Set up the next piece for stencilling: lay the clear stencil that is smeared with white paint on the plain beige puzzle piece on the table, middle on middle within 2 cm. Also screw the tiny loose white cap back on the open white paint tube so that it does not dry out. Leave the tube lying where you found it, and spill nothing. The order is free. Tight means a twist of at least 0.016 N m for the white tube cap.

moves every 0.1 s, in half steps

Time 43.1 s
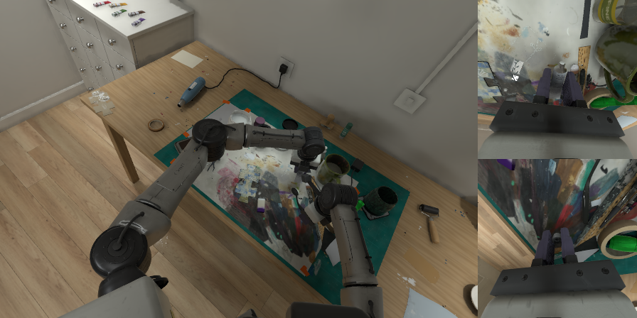C554 R579688330483598507579509561015e579645245 L583690378516599506594487467023e494646371

R506470481517446510500 L490486444510552483500
R505470482517446510500 L493484443508552482500
R505470482520448509500 L491484442508550482500
R505470482523450508500 L491484442510550483500e469496510
R505470482524450507500 L491484442510552483500e474494508
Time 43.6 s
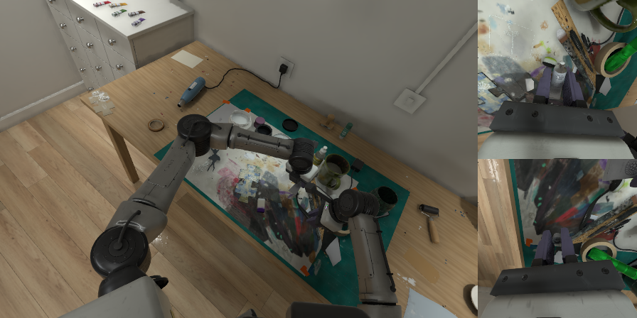C554 R581680325470595514539499592015e585645238 L580686363535594503564479426023e484646375

R505470482527450506500e520502472 L491484442510552483500
R505470482528450507500e519502474 L490484441510550483500
R505468482529450505500e517504475 L490482441510550483500
R505472482530452503500e516508477 L490486441509552484500
R505468482532454500500 L490484441509552484500
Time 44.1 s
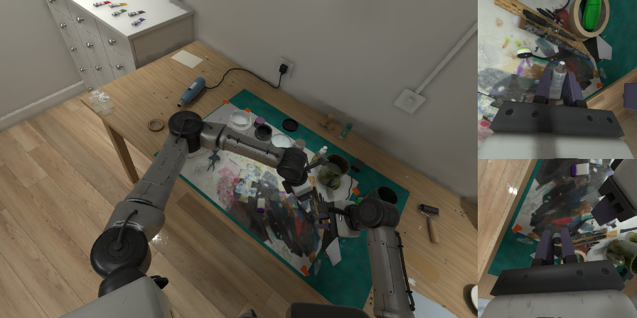C554 R582672320458588522494474596015e590647230 L577682346548587491518480404023e477645377

R505468482535454499500 L490482441510550483500
R507470483535456499500 L490484441510550483500
R508470482536458497500 L488484440510552483500
R505468482539458497500 L488484440510552483500
R505468482540458495500 L488482440510550483500
